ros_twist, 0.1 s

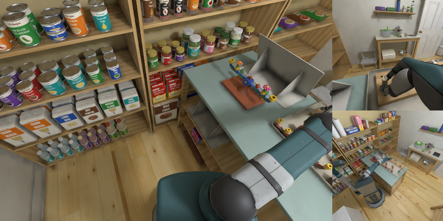R 512 -711 80, 63 -12 -77, -18 -98 0, 4, tips 15 33 124, 16 60 125, 6 44 74. Base. Head 0 54. Camera 13 173 768, 58 0 -81, 0 -100 0

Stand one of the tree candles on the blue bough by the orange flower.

twist: {linear: {x: -0.001, y: -0.001, z: 0.030}, angular: {x: 0.00, y: 0.00, z: 0.00}}
gripper: {position: 0.000}
thumb: {thumb_x: 0.001, thumb_y: 0.021, thumb_z: 0.006}
index: {index_x: 0.001, index_y: -0.012, index_z: 0.005}
middle: {middle_x: 0.000, middle_y: 0.000, middle_z: 0.000}
cmd_vel: {linear: {x: 0.000, y: 0.000}, angular: {z: 0.00}}
head: {pan: 0.00, tilt: 0.00}
